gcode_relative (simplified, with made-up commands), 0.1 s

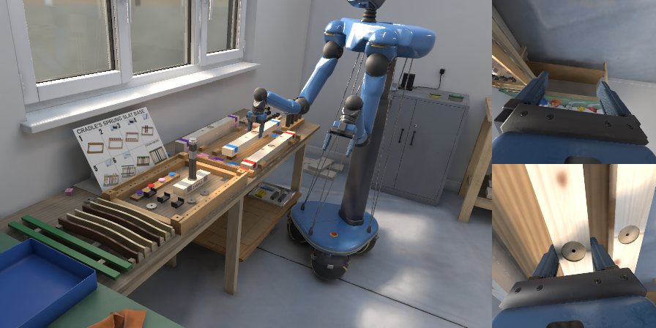R 563 -82 81, 4 -4 -100, -70 71 -6, 59. L 387 474 201, 44 38 -81, -64 76 0, 94. Base. Camera 1235 1778 790, -29 -86 -41, -95 29 7

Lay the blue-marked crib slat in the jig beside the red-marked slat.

T1 G91 G1 X-2.0 Y3.7 Z-5.5 A0.0 B0.0 C0.0 S49.1
